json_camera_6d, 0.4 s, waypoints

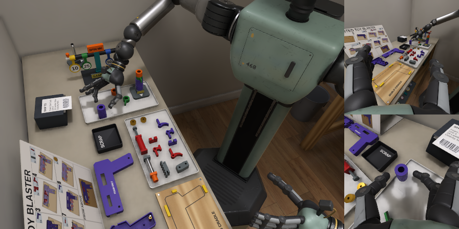R -287 -54 1101, -37 93 -4, -91 -35 23, 52, tips 0 -36 145, 23 101 131, 0 33 146, -23 100 131. L 248 221 695, -86 -38 34, 50 -56 66, 126, tips 0 76 145, 23 -74 147, 0 -74 147, -23 -74 147. Base. Camera 893, 7 -65 -75
{"right": {"position": [-0.287, -0.054, 1.101], "rotation": [-0.199, -0.126, -0.972, -0.907, -0.351, 0.232], "gripper": 0.052, "thumb": [0.000, -0.036, 0.145], "index": [0.023, 0.101, 0.131], "middle": [0.000, 0.033, 0.146], "ring": [-0.023, 0.100, 0.131]}, "left": {"position": [0.248, 0.221, 0.695], "rotation": [0.062, -0.742, -0.668, 0.501, -0.556, 0.664], "gripper": 0.126, "thumb": [0.000, 0.076, 0.145], "index": [0.023, -0.074, 0.147], "middle": [0.000, -0.074, 0.147], "ring": [-0.023, -0.074, 0.147]}, "base": [0.000, 0.000, 0.000]}

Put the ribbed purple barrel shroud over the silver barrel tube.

{"right": {"position": [-0.296, -0.029, 1.108], "rotation": [-0.192, -0.132, -0.973, -0.911, -0.344, 0.227], "gripper": 0.038, "thumb": [0.000, -0.029, 0.145], "index": [0.023, 0.103, 0.129], "middle": [0.000, 0.026, 0.146], "ring": [-0.023, 0.103, 0.129]}, "left": {"position": [0.248, 0.221, 0.694], "rotation": [0.063, -0.742, -0.667, 0.501, -0.555, 0.664], "gripper": 0.126, "thumb": [0.000, 0.076, 0.145], "index": [0.023, -0.074, 0.147], "middle": [0.000, -0.074, 0.147], "ring": [-0.023, -0.074, 0.147]}, "base": [0.000, 0.000, 0.000]}
